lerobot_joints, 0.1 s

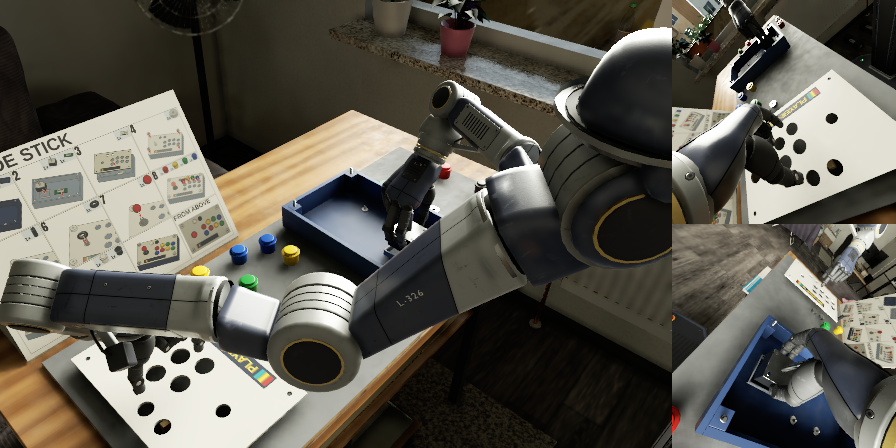R joints -58 50 90 85 -17 -104 -114, 404 -48 71, 0 0 -100, 1 100 0, 44, tips 15 17 124, 24 76 125, 6 76 125, -10 42 56, -22 42 51. L joints 40 54 -8 32 37 -107 -121, 462 422 74, 0 0 -100, -1 100 0, 55, tips 15 1 125, 15 -95 126, 6 -43 74, -10 -40 66, -22 -39 60. Torso joints 684. Base. Camera -35 630 715, 53 -58 -62, -73 -68 2
{"right_j1.pos": -57.6, "right_j2.pos": 49.9, "right_j3.pos": 90.3, "right_j4.pos": 84.8, "right_j5.pos": -17.4, "right_j6.pos": -104.2, "right_j7.pos": -114.2, "right_grip.pos": 46, "right_thumb_x.pos": 15.1, "right_thumb_y.pos": 16.8, "right_thumb_z.pos": 124.4, "right_index_x.pos": 24.0, "right_index_y.pos": 75.7, "right_index_z.pos": 125.2, "right_middle_x.pos": 6.3, "right_middle_y.pos": 75.8, "right_middle_z.pos": 125.2, "right_ring_x.pos": -10.4, "right_ring_y.pos": 42.2, "right_ring_z.pos": 56.1, "right_little_x.pos": -22.0, "right_little_y.pos": 41.9, "right_little_z.pos": 51.3, "left_j1.pos": 39.9, "left_j2.pos": 53.8, "left_j3.pos": -8.0, "left_j4.pos": 31.9, "left_j5.pos": 36.6, "left_j6.pos": -107.0, "left_j7.pos": -121.3, "left_grip.pos": 58, "left_thumb_x.pos": 14.8, "left_thumb_y.pos": 1.4, "left_thumb_z.pos": 124.6, "left_index_x.pos": 15.3, "left_index_y.pos": -94.5, "left_index_z.pos": 125.6, "left_middle_x.pos": 6.2, "left_middle_y.pos": -43.4, "left_middle_z.pos": 74.3, "left_ring_x.pos": -10.0, "left_ring_y.pos": -40.2, "left_ring_z.pos": 66.5, "left_little_x.pos": -21.5, "left_little_y.pos": -39.0, "left_little_z.pos": 59.8, "t1.pos": 683.9, "forward.pos": 0.0, "left.pos": 0.0, "turn_left.pos": 0.0}

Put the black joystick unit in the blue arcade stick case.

{"right_j1.pos": -56.9, "right_j2.pos": 49.7, "right_j3.pos": 89.9, "right_j4.pos": 83.6, "right_j5.pos": -17.2, "right_j6.pos": -104.3, "right_j7.pos": -114.8, "right_grip.pos": 31, "right_thumb_x.pos": 17.8, "right_thumb_y.pos": 48.2, "right_thumb_z.pos": 116.1, "right_index_x.pos": 22.5, "right_index_y.pos": 59.8, "right_index_z.pos": 121.6, "right_middle_x.pos": 5.4, "right_middle_y.pos": 60.0, "right_middle_z.pos": 120.9, "right_ring_x.pos": -10.6, "right_ring_y.pos": 42.4, "right_ring_z.pos": 55.8, "right_little_x.pos": -21.3, "right_little_y.pos": 41.0, "right_little_z.pos": 52.0, "left_j1.pos": 39.9, "left_j2.pos": 53.8, "left_j3.pos": -8.0, "left_j4.pos": 32.0, "left_j5.pos": 36.7, "left_j6.pos": -107.0, "left_j7.pos": -121.3, "left_grip.pos": 57, "left_thumb_x.pos": 15.6, "left_thumb_y.pos": 1.7, "left_thumb_z.pos": 124.2, "left_index_x.pos": 15.3, "left_index_y.pos": -94.7, "left_index_z.pos": 125.6, "left_middle_x.pos": 6.2, "left_middle_y.pos": -43.2, "left_middle_z.pos": 74.9, "left_ring_x.pos": -10.1, "left_ring_y.pos": -40.0, "left_ring_z.pos": 66.7, "left_little_x.pos": -21.1, "left_little_y.pos": -39.0, "left_little_z.pos": 60.2, "t1.pos": 683.9, "forward.pos": -0.1, "left.pos": 0.0, "turn_left.pos": 0.0}
